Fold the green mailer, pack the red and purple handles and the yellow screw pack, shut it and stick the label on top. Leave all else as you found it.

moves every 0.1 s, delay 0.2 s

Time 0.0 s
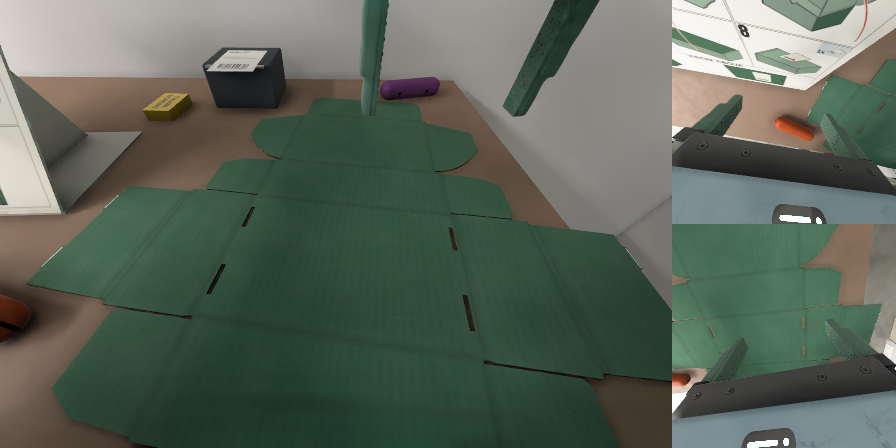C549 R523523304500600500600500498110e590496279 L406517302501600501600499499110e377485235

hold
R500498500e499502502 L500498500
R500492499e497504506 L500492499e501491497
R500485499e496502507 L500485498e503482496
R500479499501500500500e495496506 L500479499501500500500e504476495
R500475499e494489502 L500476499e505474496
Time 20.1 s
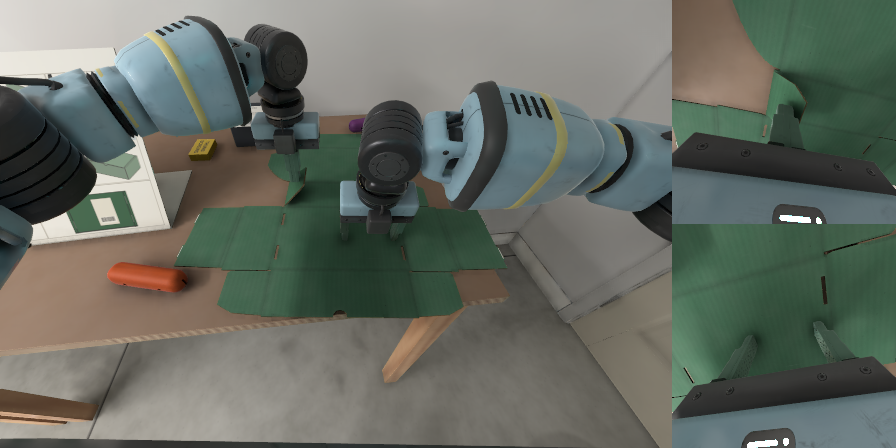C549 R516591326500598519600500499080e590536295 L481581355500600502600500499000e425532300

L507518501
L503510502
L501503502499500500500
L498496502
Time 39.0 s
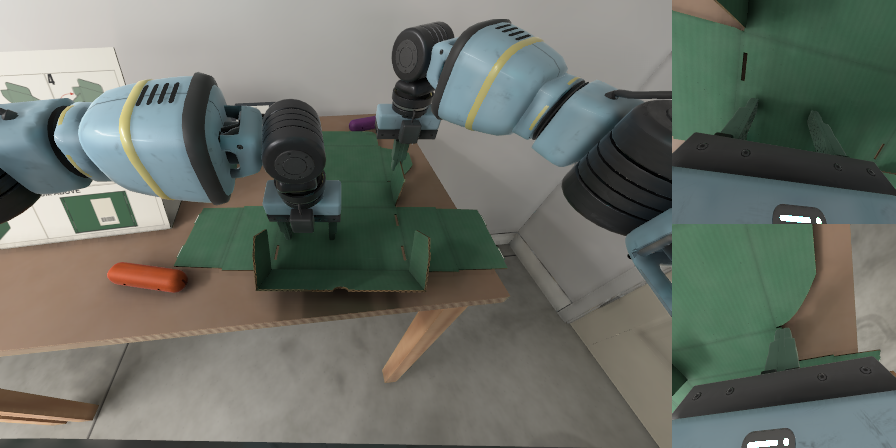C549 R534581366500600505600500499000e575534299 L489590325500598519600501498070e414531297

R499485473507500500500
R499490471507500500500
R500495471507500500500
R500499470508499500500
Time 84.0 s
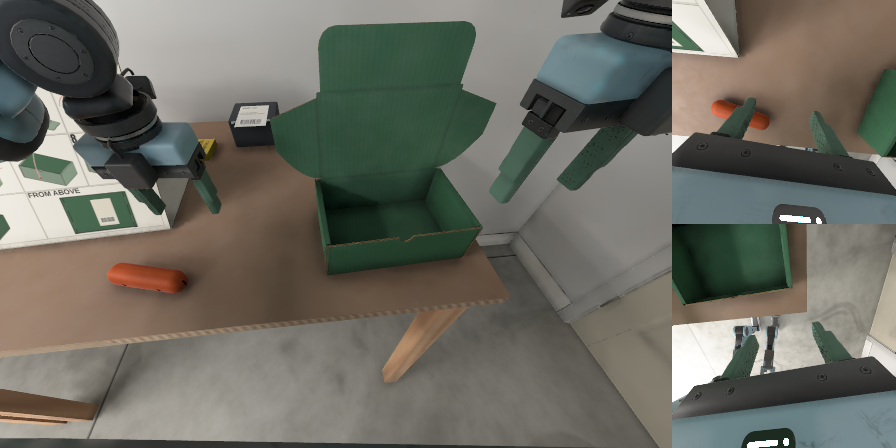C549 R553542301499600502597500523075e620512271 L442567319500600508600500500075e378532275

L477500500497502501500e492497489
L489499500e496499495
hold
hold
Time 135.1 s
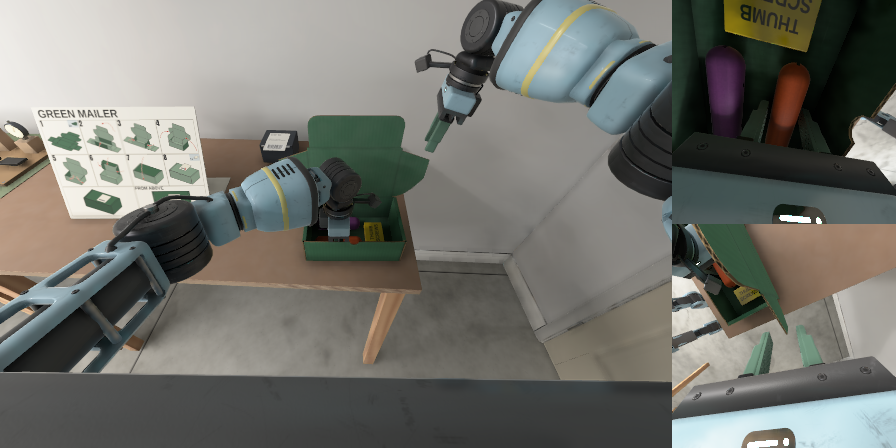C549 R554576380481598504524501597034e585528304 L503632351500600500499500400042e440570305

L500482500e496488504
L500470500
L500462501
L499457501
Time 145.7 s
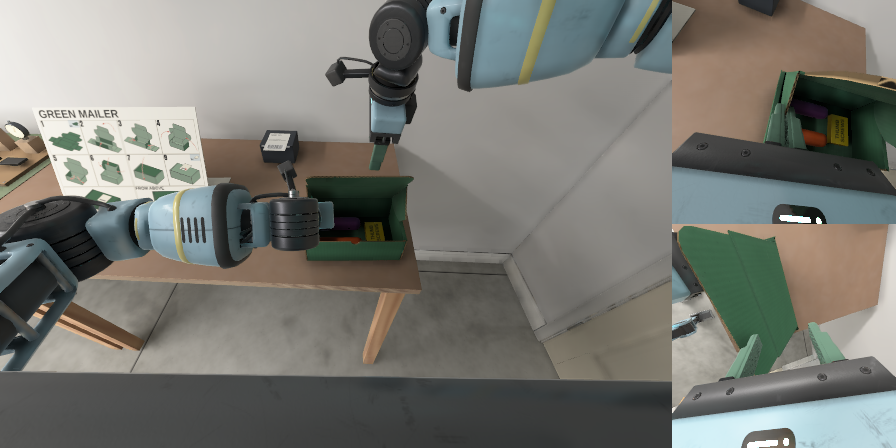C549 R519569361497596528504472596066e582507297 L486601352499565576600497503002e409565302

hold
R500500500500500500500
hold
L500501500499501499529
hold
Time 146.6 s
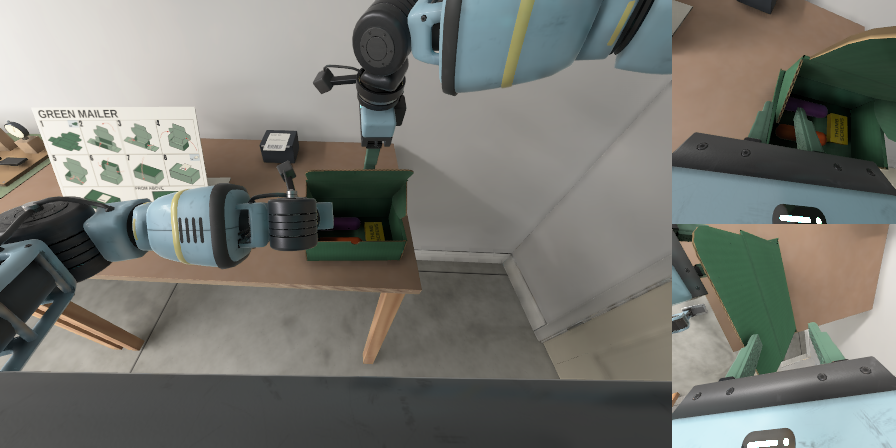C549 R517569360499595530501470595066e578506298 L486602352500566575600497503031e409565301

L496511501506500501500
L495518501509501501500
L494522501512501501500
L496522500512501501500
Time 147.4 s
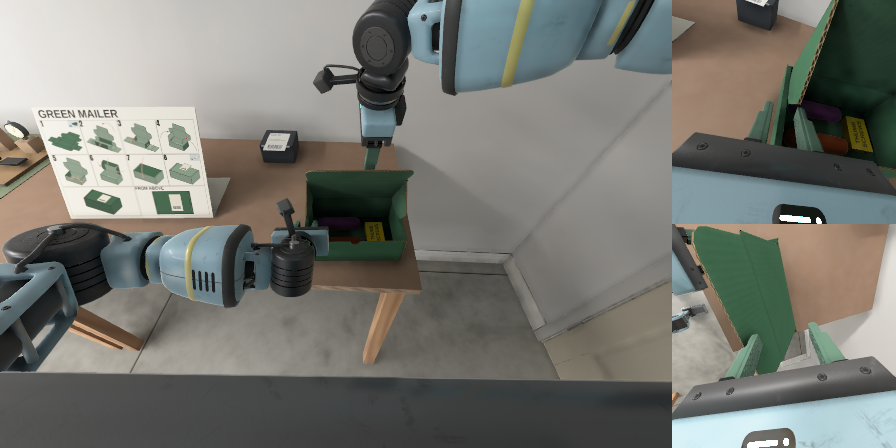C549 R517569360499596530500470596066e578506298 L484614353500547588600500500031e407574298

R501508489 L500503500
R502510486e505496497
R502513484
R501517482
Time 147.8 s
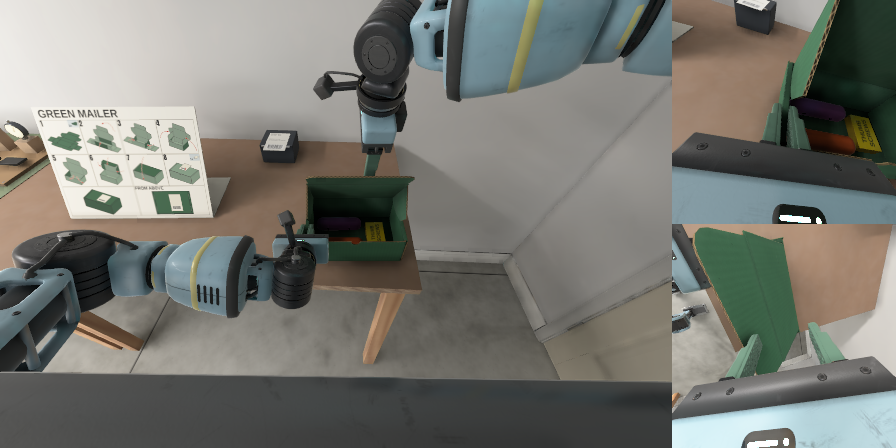C549 R517571357499595530501470595066e579506298 L484616353501542591600500499009e408576297

R501522481
R501525484
R501529488e499505503
R501531495e495509506
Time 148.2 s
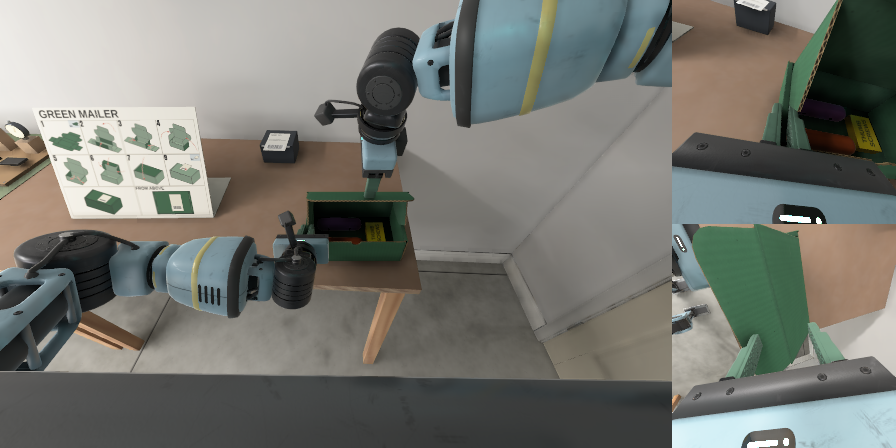C549 R517579350499595530501470595065e582506297 L484617353501542591600500499009e408576297

R501531502
R501530508
R500528513499499499500
R500523514496499499500
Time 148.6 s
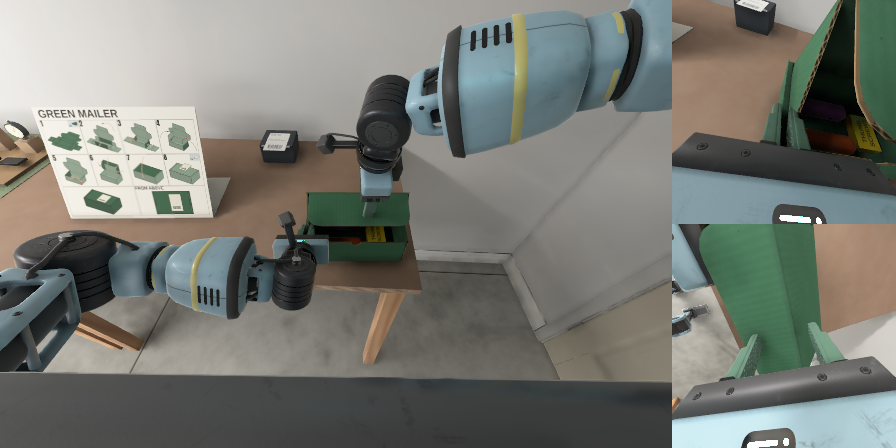C549 R517590349499595530501470595065e581509299 L484616353501542591600500499009e408577297

R500517514493500500500
R500512512490500500500
R500510509487500500500
R500507506489500500500
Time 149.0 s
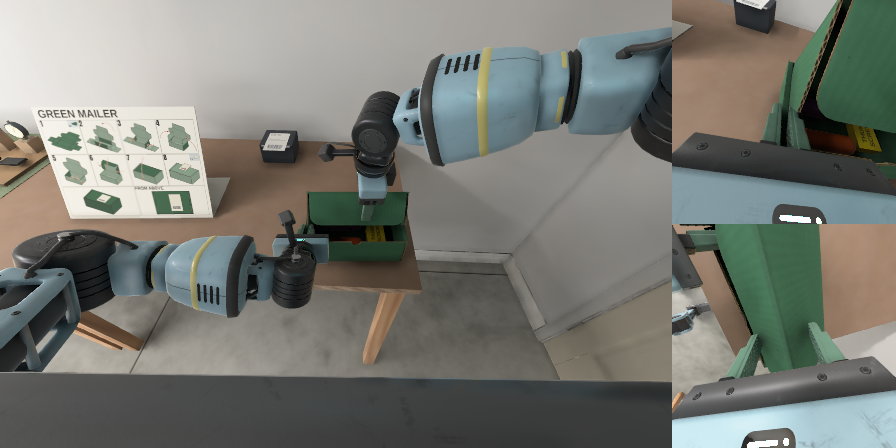C549 R517598354500598522500478598066e578517303 L484616353501543590600500499009e408576297

R500505505493500500500
R500503503497500501500
hold
R500503502500500500500
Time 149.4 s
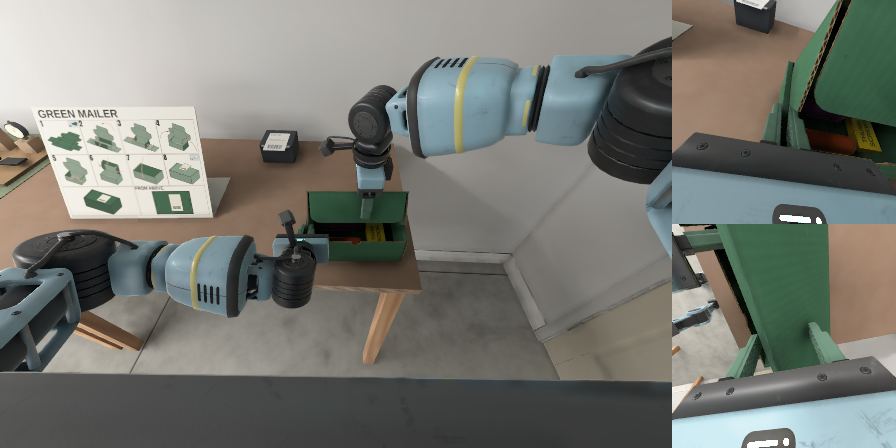C549 R517600357500600508500492600067e574524305 L484616353501543590600500499009e408576297

hold
hold
hold
L500500500500500500515
R500502501500500500500
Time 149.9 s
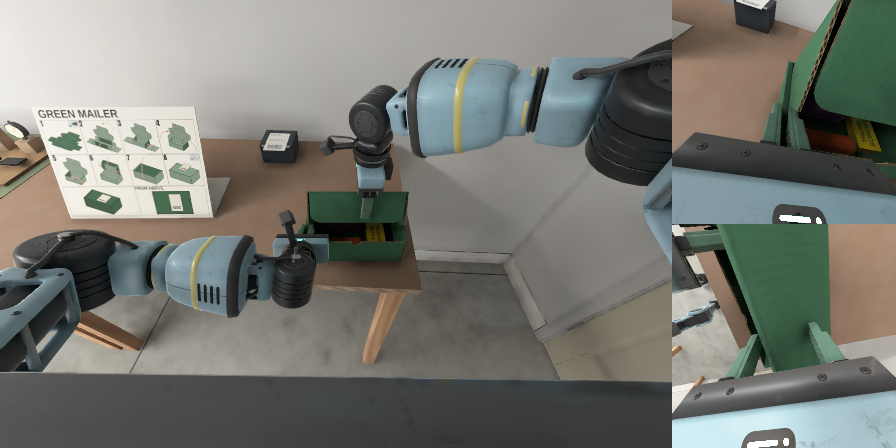C549 R517600357499600508500492600066e574524305 L484616353501543590600500499009e408576297

hold
R500501501
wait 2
L500499499
L500495494
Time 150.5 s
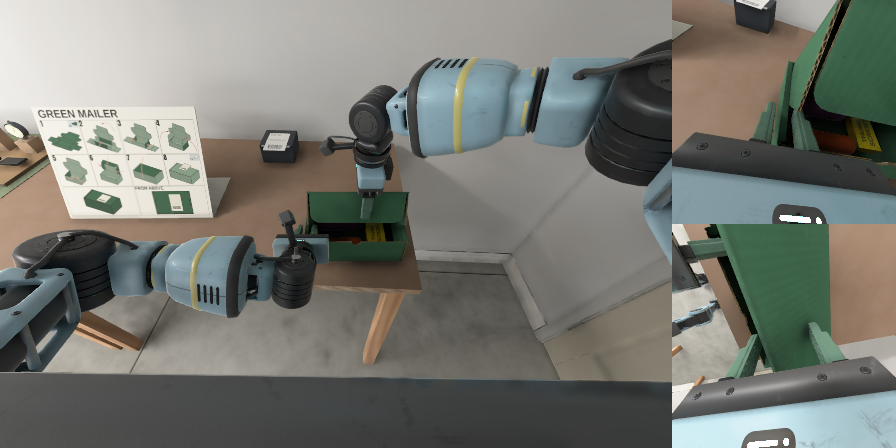C549 R517600356499600508500492600067e574524305 L484616353501543590600500499024e408576297

L500490488
L498486482499500500500
R500502501 L495484480496500500500e492491500
R500506499502500500500 L489485481490500500500e487485500
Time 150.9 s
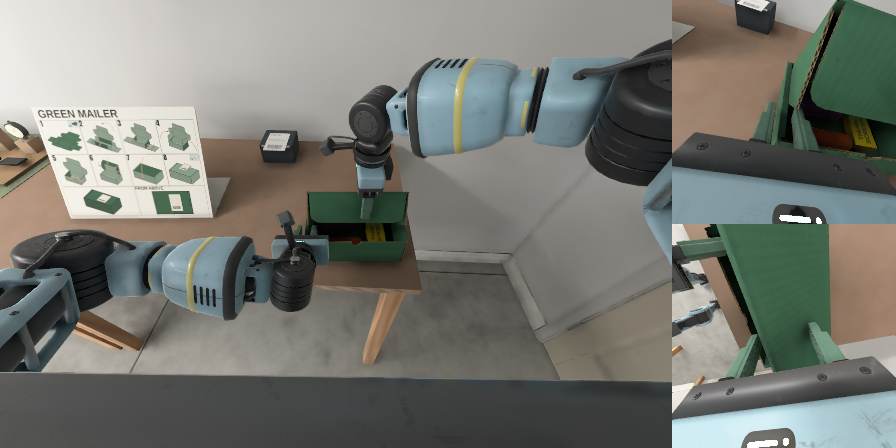C549 R517600356499600508500492600067e574524305 L484614350501543590600500499024e407576297

R501510497504500500500e503496499 L485487483485500500500
R501515495506500500500 L483489483483500500500
R501518495506500500500 L482489483483500500500
R501518495506500500500 L483489485484500500500
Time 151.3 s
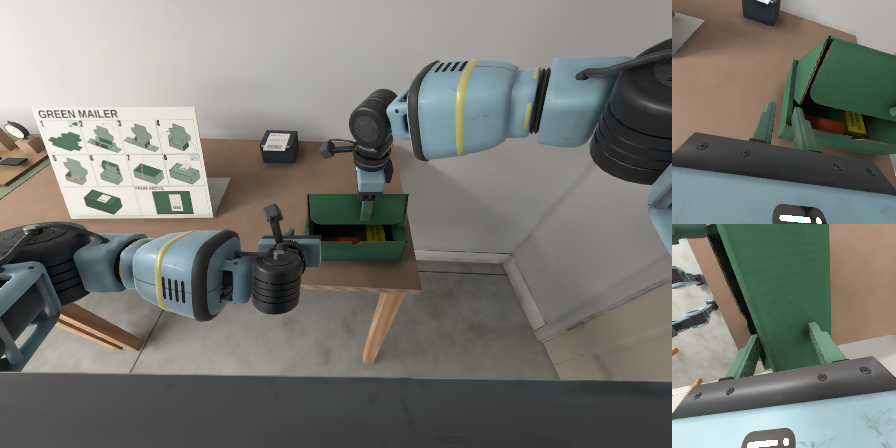C549 R517601356499599511500489599067e575523305 L480608342501554584600500499024e401571297

R501517497506500499500 L486491487485500501500
R501515498505500499500 L490493491489500501500
R501512497504500500525 L493495494493500500500
R502511494
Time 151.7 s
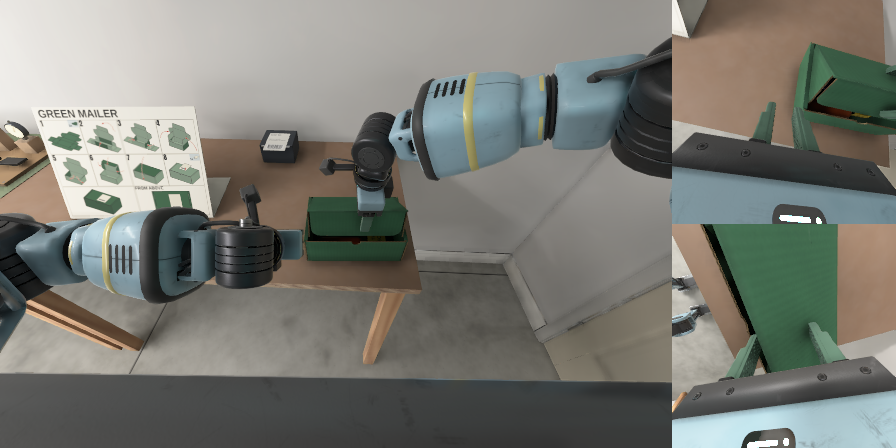C549 R517606353499597523500477597067e577521304 L472603334501573569600500499024e394565295

R502511491500500500500
R501511491
R500515490500500499500e501509502
R500518492e502515503
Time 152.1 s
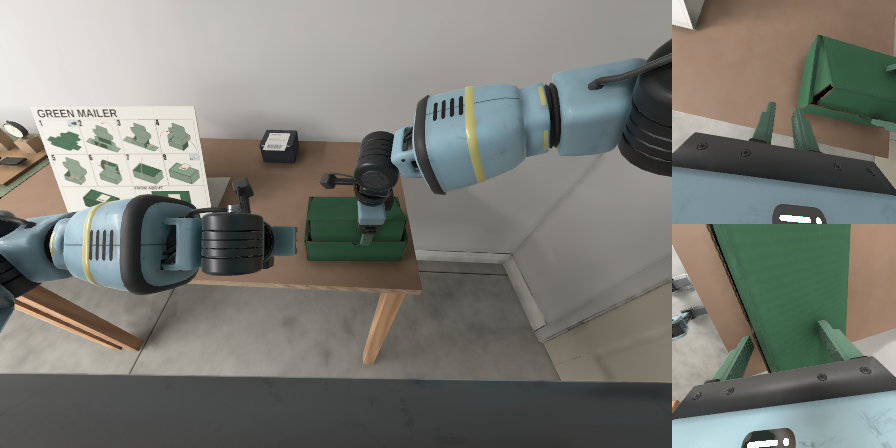C549 R517610350499596528500472596092e578521304 L471602332501577564600500499024e393563293

R500518495499500500500
R500516498
R501513498
R501507499
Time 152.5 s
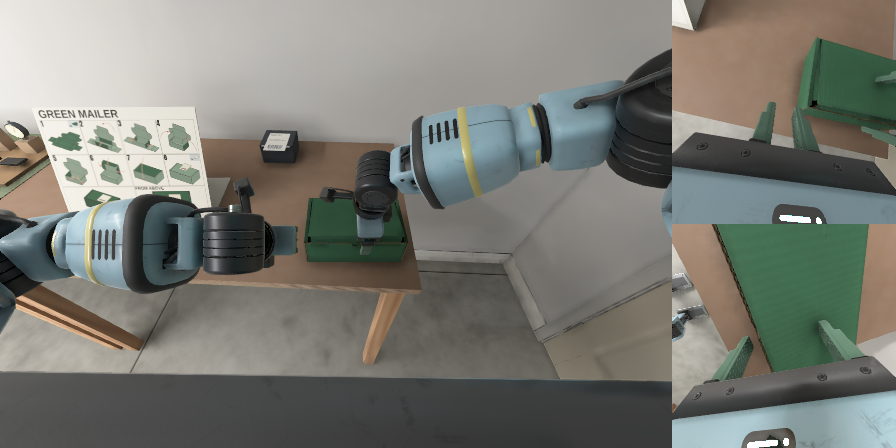C549 R517616348500596529500471596092e578525305 L471602333501577564600500499024e393564294

hold
R500504499
hold
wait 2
L499501501
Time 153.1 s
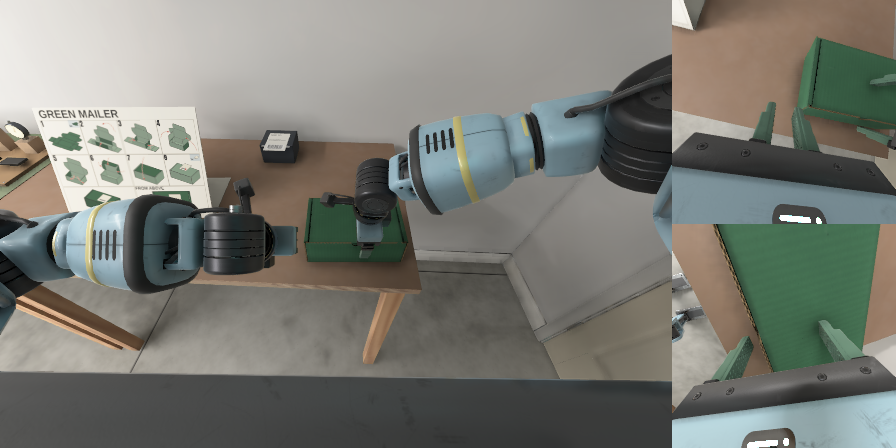C549 R517619348499596529500471596092e578527305 L471602333501577564600500499024e393564294

hold
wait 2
R501498497
R502492496
R502481496
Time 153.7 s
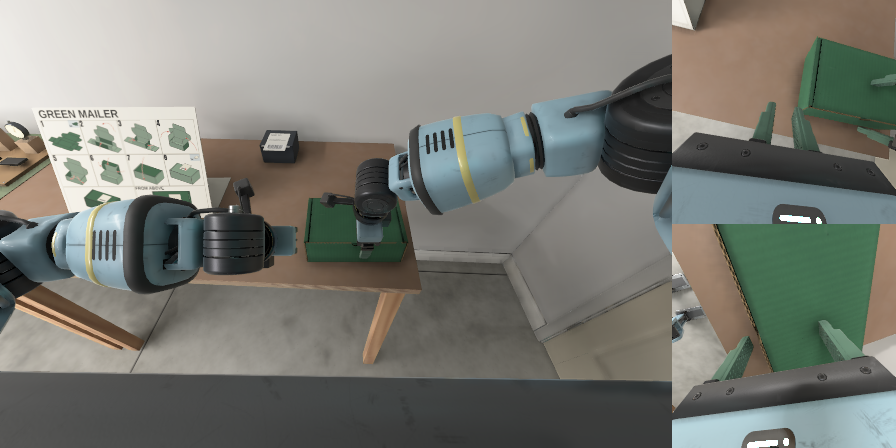C549 R517619348500596529500471596092e578527305 L470603333501577564600500499024e392564293

R502473495
R502470495 L500500500
R502472496e506482493
R502477498e504484494
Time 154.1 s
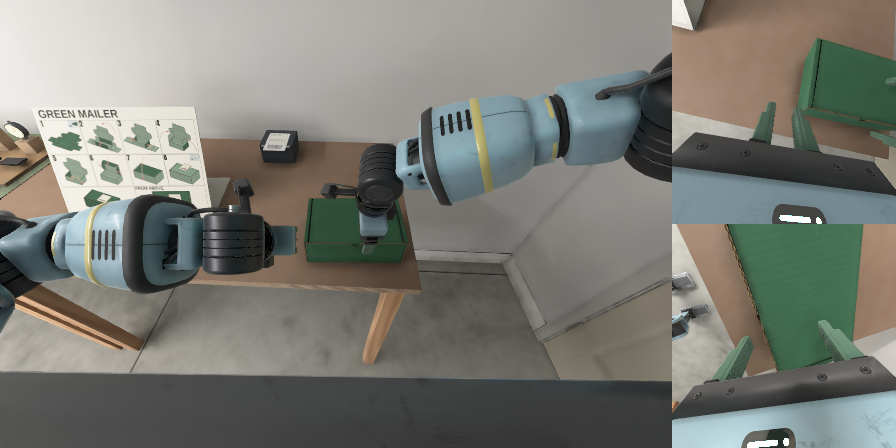C549 R518610345500596528501472596092e581523304 L470602333501577564600500499024e392564293

R502484499
R501493499
hold
hold
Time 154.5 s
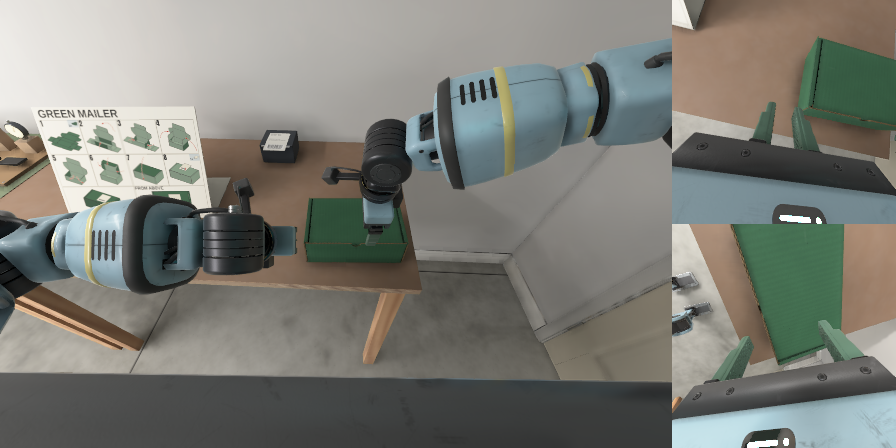C549 R519601344500596528500472596092e583516301 L470602333501577564600500499024e392564293

hold
hold
R500500500
R499500500
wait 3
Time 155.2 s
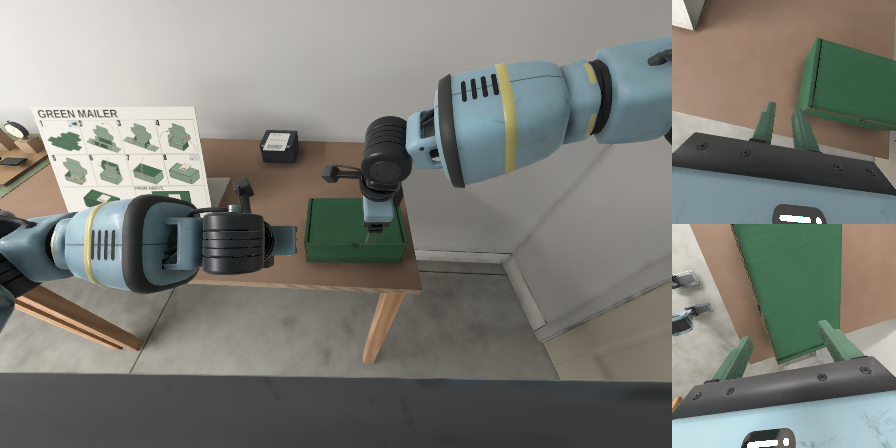C549 R519601344500596528500472596092e583516301 L470602333501577564600500499024e392564293

B504502499
B516505494
B532510489
B543513485
B545514484
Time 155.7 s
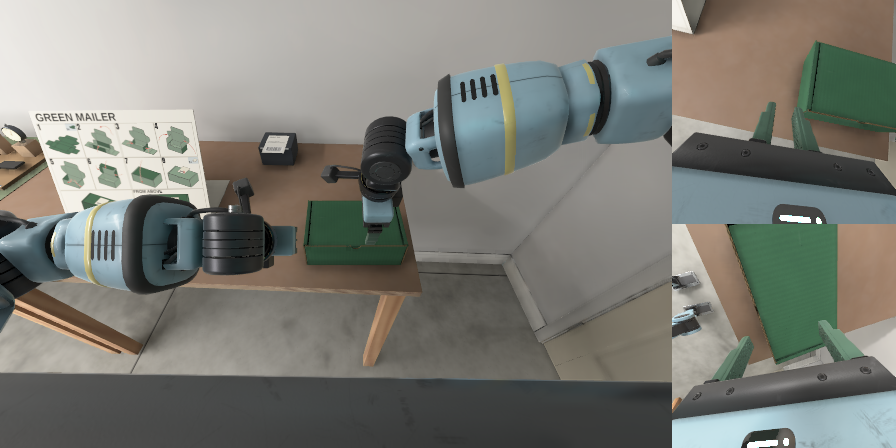C549 R518600345499596529500471596092e583516302 L470602333501576565600500499024e392564293

B539512486
B525507491
hold
hold
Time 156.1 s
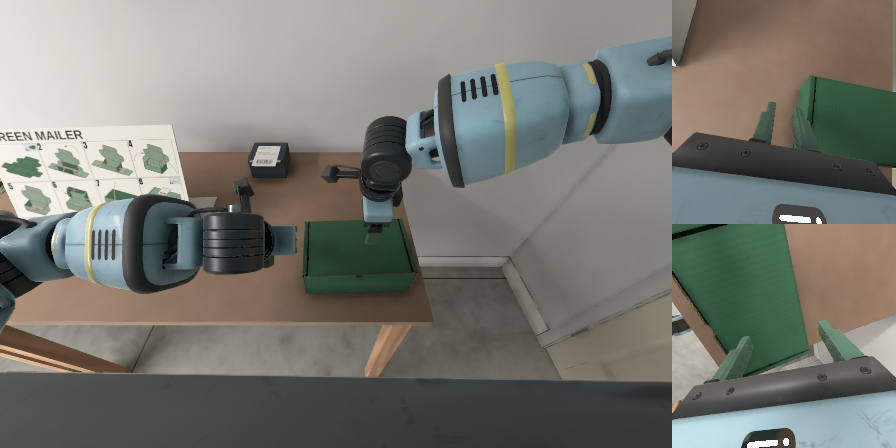C549 R519601344500596527500473596092e584516298 L471603332501577564600500499024e393563290

hold
hold
hold
hold
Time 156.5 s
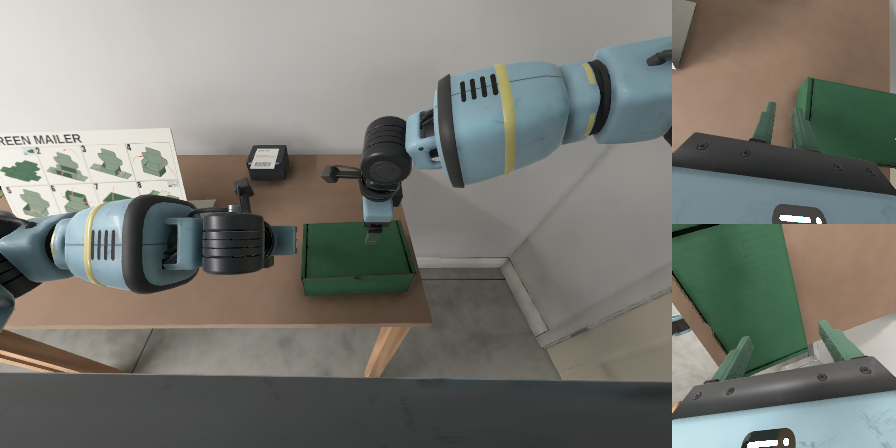C549 R518600344499596528500472596092e583516302 L470602333501577564600500499024e392564294

hold
hold
hold
hold
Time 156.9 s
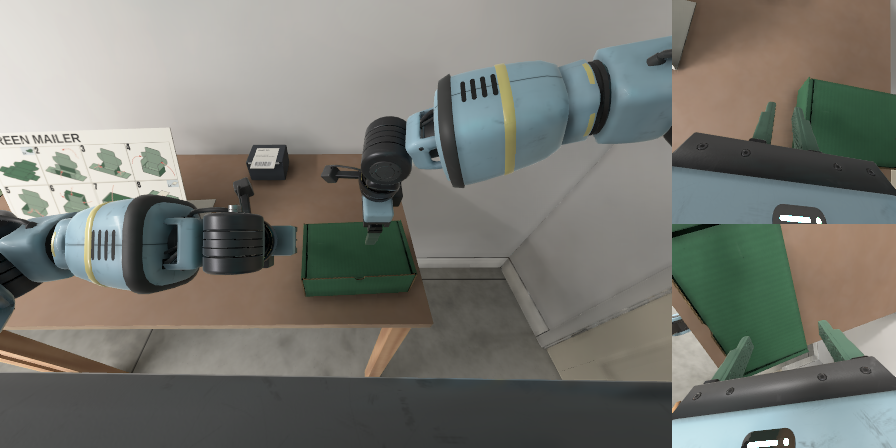C549 R519601344500596528500472596092e583516301 L470602333501577564600500499024e392564293

R500500502500503501460 L498501505501502502508
R501499503499506501460 L496501510502503505500
R501498505499510502460 L493502517503506509500
R501497506499514503460 L492502523504508513500
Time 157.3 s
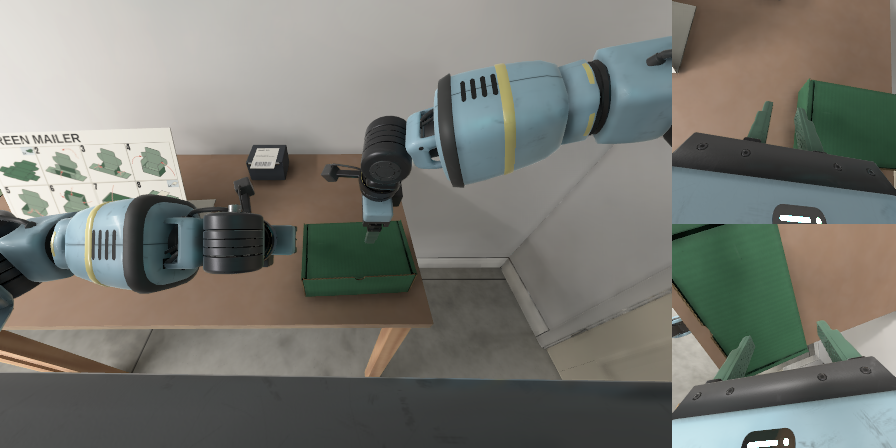C549 R519601345500596528503472596081e583516301 L470602334500576565600502497032e392563293

R502497508498517503471 L490502527505509515500
R502497508498518503500 L490503527506510515500
R502497508498518503500 L489503528506510515500e499490502
R502497509498518503500 L488503528506510515500
